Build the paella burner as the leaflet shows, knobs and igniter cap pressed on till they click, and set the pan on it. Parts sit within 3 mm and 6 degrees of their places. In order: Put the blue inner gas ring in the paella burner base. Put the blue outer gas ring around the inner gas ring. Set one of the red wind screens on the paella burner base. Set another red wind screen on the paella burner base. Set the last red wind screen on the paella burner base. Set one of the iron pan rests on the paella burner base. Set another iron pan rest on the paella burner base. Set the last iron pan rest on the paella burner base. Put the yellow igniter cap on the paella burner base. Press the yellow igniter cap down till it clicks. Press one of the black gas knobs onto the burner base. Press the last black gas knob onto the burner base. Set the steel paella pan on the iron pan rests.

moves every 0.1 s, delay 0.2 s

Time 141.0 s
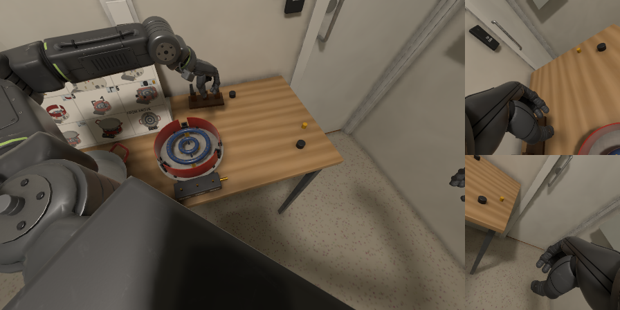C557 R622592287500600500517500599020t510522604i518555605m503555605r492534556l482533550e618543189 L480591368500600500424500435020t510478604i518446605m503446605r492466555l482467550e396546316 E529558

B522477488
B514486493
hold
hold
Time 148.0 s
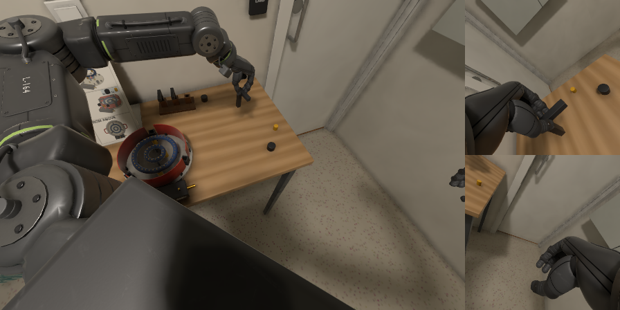C557 R622591287500600500517500599020t510522604i518555605m503555605r492534556l482533550e618543189 L511588364497600502414499450007t514470605i518450606m505451605r492466555l482467550e419540332 E529558

L550503465500492499500
L538508474500494499500
L527511481500496499500
L515509489
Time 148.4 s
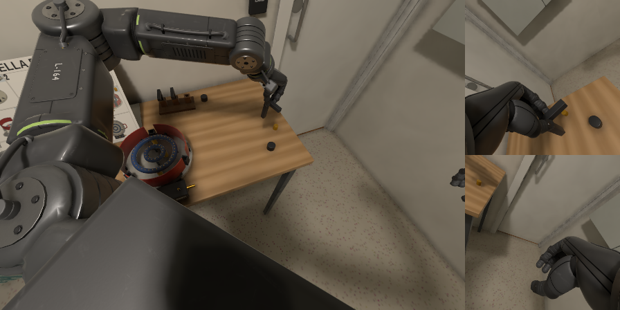C557 R622591287500600500517500599020t510522604i518555605m503555605r492534556l482533550e618543189 L528589352497600502419499441007t514470605i518450606m505451605r492466555l482467550e435538338 E529558

L506506494500499499500
hold
L499500499
hold
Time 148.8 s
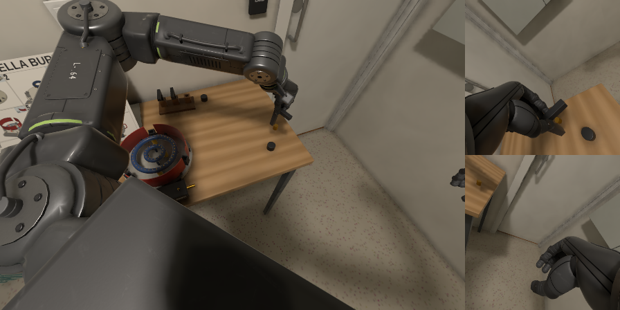C557 R622591287500600501517500599020t510522604i518555605m503555605r492534556l482533550e618543189 L533591349498600502420499440007t514470605i518450606m505451605r492466555l482467550e439539339 E529558

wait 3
L498499500
hold
L498499500
hold
hold
B500500501
